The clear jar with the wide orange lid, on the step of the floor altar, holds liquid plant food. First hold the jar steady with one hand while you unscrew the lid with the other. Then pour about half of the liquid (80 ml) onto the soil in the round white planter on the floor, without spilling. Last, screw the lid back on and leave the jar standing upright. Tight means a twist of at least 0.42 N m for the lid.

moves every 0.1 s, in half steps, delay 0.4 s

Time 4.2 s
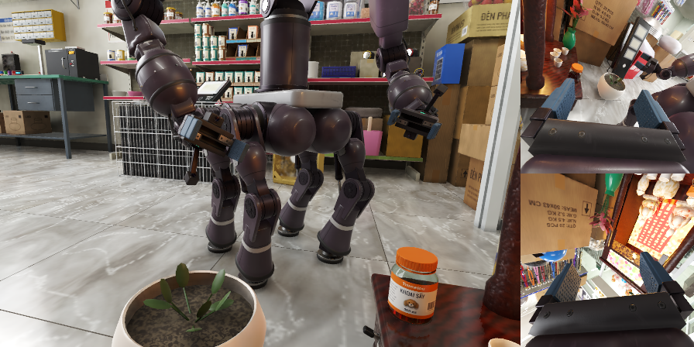C512 R481516388547507412578544545094e422439455 L598509448441507420422469555094e625449551

hold
R498508503502500501500 L498508503502500501500
R494524508e502514504 L494524508e479520506
R495542511503500502500e505528503 L493542510503500502500e470538506
R496554509e508538498 L494556508e470548502
R500550500e511542491 L501550498e478546493
R500546500e511540491 L500546500e482542495
R502540494e508538491 L503540495e486540496
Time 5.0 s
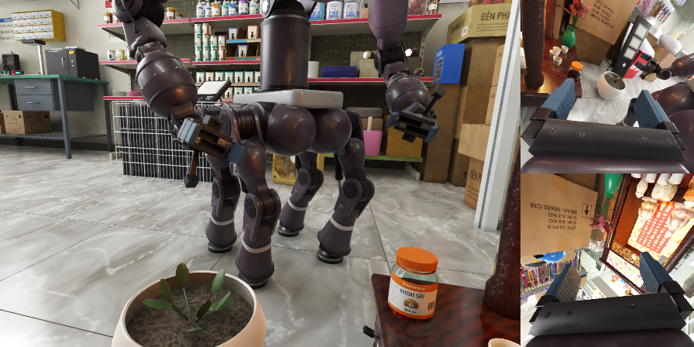C512 R480521390547509412577544546094e423442456 L596514450440508420423467554094e621453552

R504534491498500499500e507538490 L504536493498500499500e487540494
R506528492497500498500e506534492 L506528492497500498500e488538497
R507514490e503524495 L505512489e489526498
R504502493498500499500 L504500493
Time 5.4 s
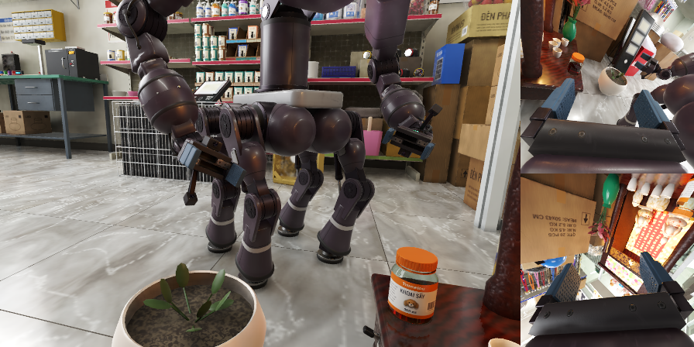C512 R480531389547509412577544546094e425451454 L596524450440507420423467554094e617462551

R502498497 L502498497
hold
hold
R507502500497498508500
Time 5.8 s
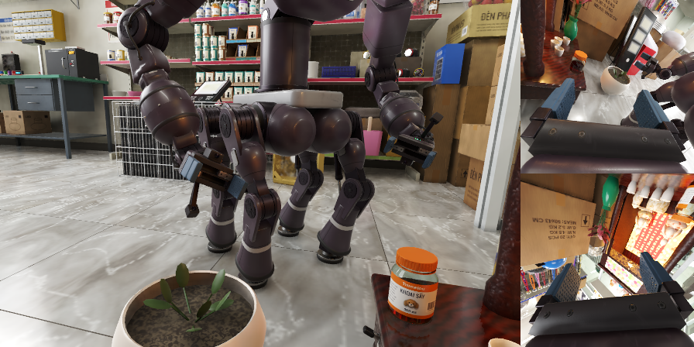C512 R481535388547507412578544545094e426455453 L598527448440507420422469555094e615467550

R516504498493494514500
R530510494487488530500
R542514492483484544500
R553516489477480552500
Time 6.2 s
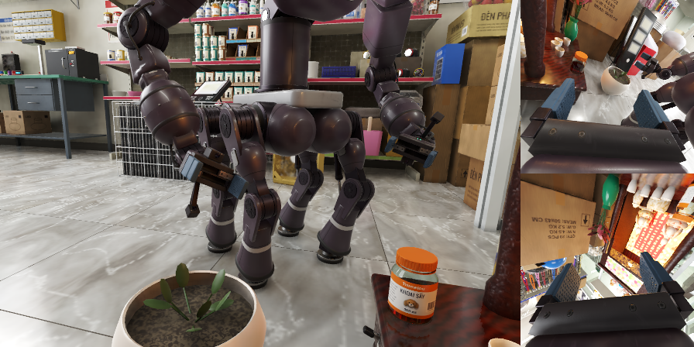C512 R481535388547507412577546545094e426456453 L598527448441507420422469555094e615467550

R555518489475476556500
R558520488474474557500
R557520490473474556500
R558520488471472555500
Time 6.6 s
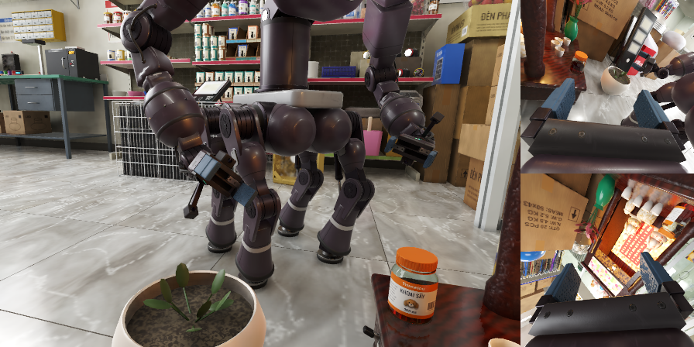C512 R490537386554511416555570545094e429458452 L598527448441507420422469555094e615467550

R557520490469472554500
R557520490467470553500
R557522490469468551500
R558524488467468550500
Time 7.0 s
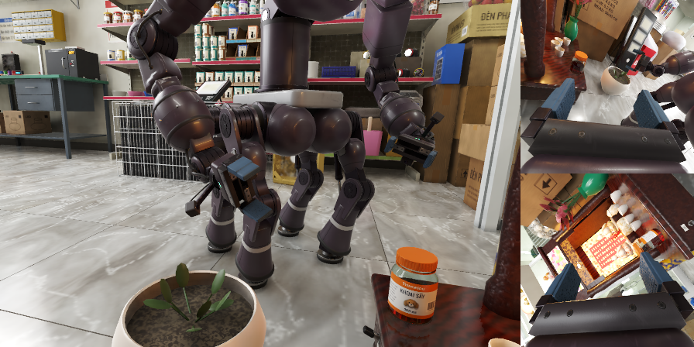C512 R502541383563519425513593535094e433463451 L598528448441507420422469555094e615467550

R557524490465466546500
R557522490464464543500
R557524490464464543500
R559526491462464542500
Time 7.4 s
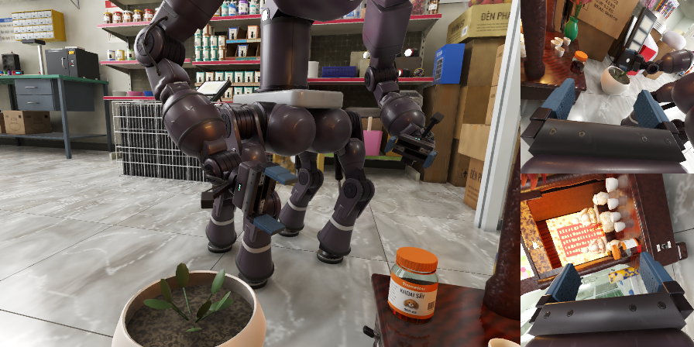C512 R514546381570527434472595510094e438468448 L597528448441507420422469555094e615467550

R557526490461462541500
R555526489460460538500
R556526491460458536500
R557526490459458533500
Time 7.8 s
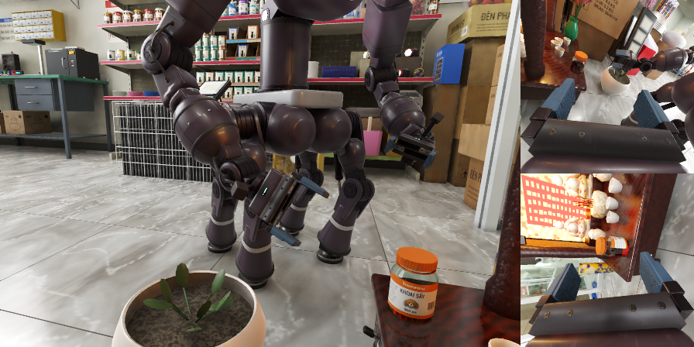C512 R524551379575534443448583480094e443471443 L598528448441507420422469555094e615467550

R557528490459458533500
R554528490457458532500
R554528490457456529500
R552528491461458527500
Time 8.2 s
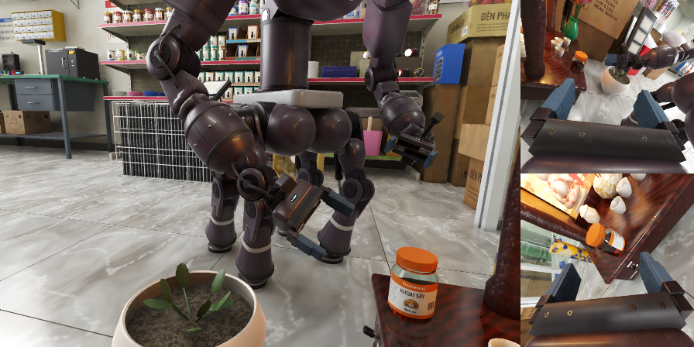C512 R536556377580540455440555442094e449476434 L597528448441507420422469555094e615467550

R547524490466462523500
R533518493475472517500
R521512497483482511500
R509506501492492504500
